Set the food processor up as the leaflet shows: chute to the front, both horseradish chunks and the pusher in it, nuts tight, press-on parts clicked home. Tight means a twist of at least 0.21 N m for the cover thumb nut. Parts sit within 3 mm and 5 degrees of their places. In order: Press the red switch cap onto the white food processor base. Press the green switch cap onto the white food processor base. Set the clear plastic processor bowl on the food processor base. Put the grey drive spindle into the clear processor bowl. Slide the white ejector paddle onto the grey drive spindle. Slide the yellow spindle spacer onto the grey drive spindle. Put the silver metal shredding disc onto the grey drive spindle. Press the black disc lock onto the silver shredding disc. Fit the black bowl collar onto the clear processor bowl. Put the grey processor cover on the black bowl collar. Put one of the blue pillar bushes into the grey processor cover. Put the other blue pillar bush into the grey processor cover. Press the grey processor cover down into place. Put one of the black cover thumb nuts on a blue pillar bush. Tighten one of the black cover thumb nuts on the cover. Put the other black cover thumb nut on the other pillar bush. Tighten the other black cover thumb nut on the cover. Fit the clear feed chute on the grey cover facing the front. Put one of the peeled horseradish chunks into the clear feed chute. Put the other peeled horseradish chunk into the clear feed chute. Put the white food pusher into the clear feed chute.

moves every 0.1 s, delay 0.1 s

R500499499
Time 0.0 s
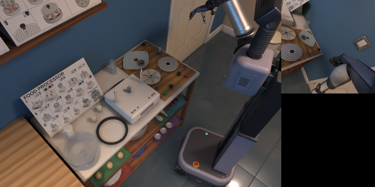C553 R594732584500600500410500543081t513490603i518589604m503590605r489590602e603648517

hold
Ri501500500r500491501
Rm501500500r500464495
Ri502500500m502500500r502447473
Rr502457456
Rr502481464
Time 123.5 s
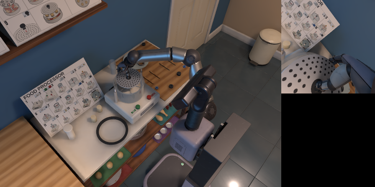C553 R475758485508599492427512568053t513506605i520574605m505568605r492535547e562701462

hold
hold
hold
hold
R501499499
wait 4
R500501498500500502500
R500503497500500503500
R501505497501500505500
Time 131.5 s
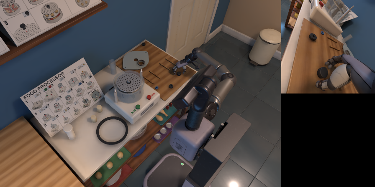C553 R569805533500600500400500497047t512508605i520568606m505568606r492534555e628756472

Rt500502500i500499500m501500500r500499500
Rt500504500i500498500m500498500r500499500
R499499499t500501500i500501500m500501500r500500501
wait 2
R499499499499501500500t500508500i500491500m500491500
R499500499t500511500i500488500m500488500
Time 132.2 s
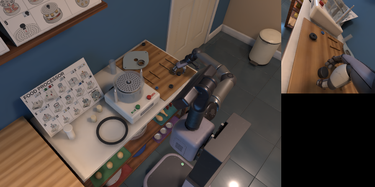C553 R568805532500600500400500497040t512512605i520565605m505566605r492534556e628756472

R499500499t500512500i500488500m500488500
Rt500511500i500494500m500495500
Rt500502499i500498499m500499499
Rt502515495i499493497m500494497r500500498
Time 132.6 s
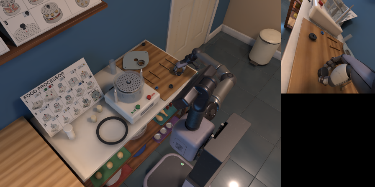C553 R568805532500600500400500498025t512519606i520557606m505557606r492534556e627756472

R499500499t503528489i498486495m500487494
Rt505536484i497482494m499483493r500500497
Ri497481494m499483493
Rr500500498
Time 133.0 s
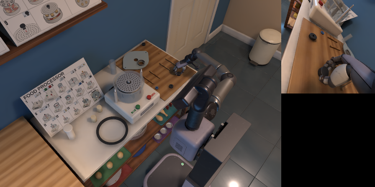C553 R568805532500600499400500498021t513522604i520557605m504555605r492534553e627756472

Ri497480493r500500498
R499497499r500500498
R498487496
R494473492t504534484r500500498
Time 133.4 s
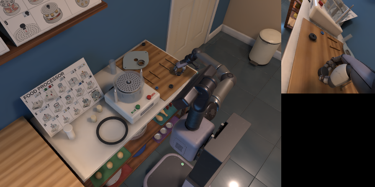C553 R568804532500600499400500497021t513522604i520557605m504555605r492534551e628756472

R486461482
R478455472
R469454464t503534485r500501498
R464456459
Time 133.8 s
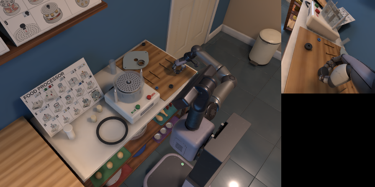C553 R561790523500600500400500498021t513522604i520557605m504555605r492534548e629759470

R459459457
R456462457
R454464458r500501499
R451465459
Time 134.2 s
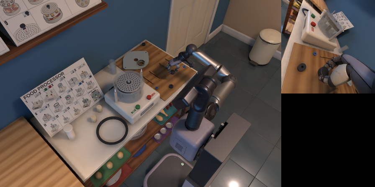C553 R547778510500600500400500498021t513522604i520557605m504555605r492535547e628755471

R449467460
R447468461t502534485
R446470463e474457513
R445471465
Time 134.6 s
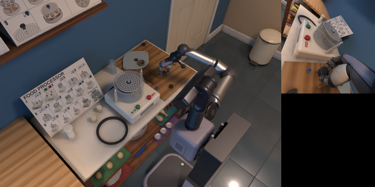C553 R533769500500600500400500498021t512522604i520557605m504555605r492536547e622743475

R442472466
R441473468
R439474469
R438476471
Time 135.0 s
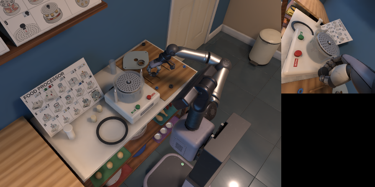C553 R513759488500600500400500498021t512522604i520557605m504555605r492536547e610727478

R436479473500500500500
R435482475
R434488478
R437495481
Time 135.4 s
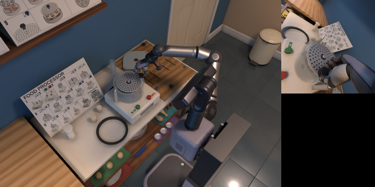C553 R493754481501600500400501498021t512522604i520557605m504555605r492536547e592715477

R451505486
R466512491
R482512496
hold
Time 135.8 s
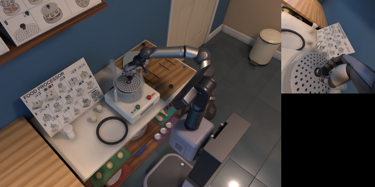C553 R482757478501600500400501497021t512522604i520557605m504555605r492536547e579712475

hold
hold
hold
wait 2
R500500498499500501500
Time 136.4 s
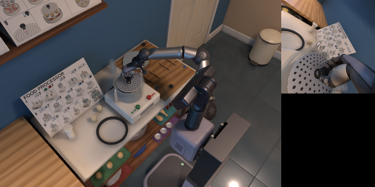C553 R482758478500600500400500498021t512522604i520557605m504555605r492536547e579712475

R501502498498500502500
R501504498
R501506498498500501500
R500506498
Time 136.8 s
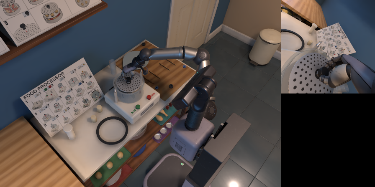C553 R482759478499600498400499498021t512522604i520557605m504555605r492536547e580713476

R500506498
R500506498
R500506499
R500507499
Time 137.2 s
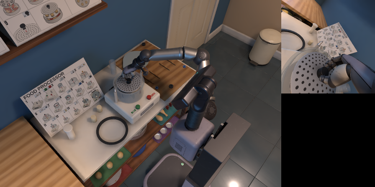C553 R482761477498600497400498498021t512522604i520557605m504555605r492536547e580714477

R500507499
R500508499
R500510499
R500512499
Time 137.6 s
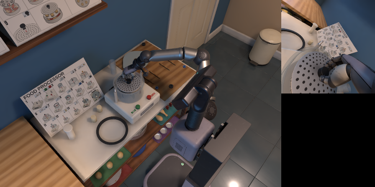C553 R482762477497600497400497498021t511522604i519557605m504555605r492536547e580714477

R500514499
R499514499
R500516499
R500517499t506534484i498481493
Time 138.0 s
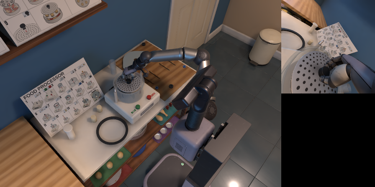C553 R482763477497600497400497498021t511522604i519556605m504555604r492536547e580714477

R499500500500500499500
hold
hold
hold
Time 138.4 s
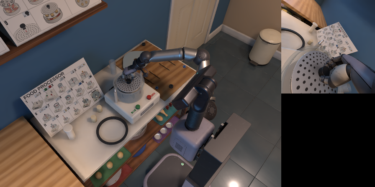C553 R482763478497600497400497498021t511522604i520556605m504555605r492536547e580714477

R500500498
hold
R500500498500499499500e500505503
Re501511507
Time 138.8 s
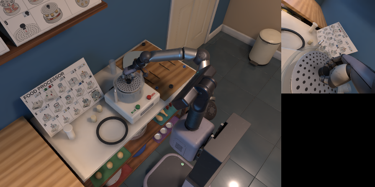C553 R482763477498600497400498498021t511522604i520556605m504555605r492536547e580714477

Re501517510
Re501521512
Rt503522493i499488497m501490496e501520511
R501500499t500504499i500498499m500498499
